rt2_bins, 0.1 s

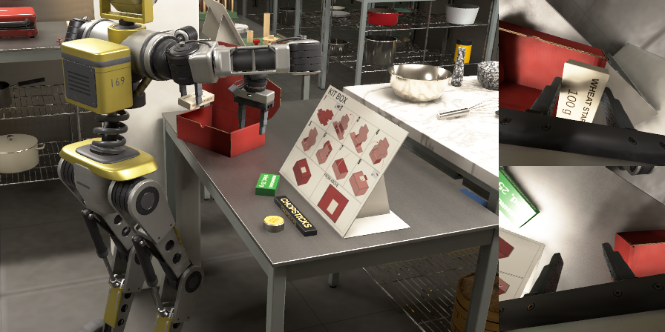R 320 -214 933, 0 6 -100, -16 99 6, 61. L 378 103 940, 6 -4 -100, -1 100 -4, 59. Base. Camera -1069 -1391 1583, 70 60 -39, 66 -75 2

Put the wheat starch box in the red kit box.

0 118 111 125 126 132 140 99 132 119 116 130 130 127 140 128 128 128
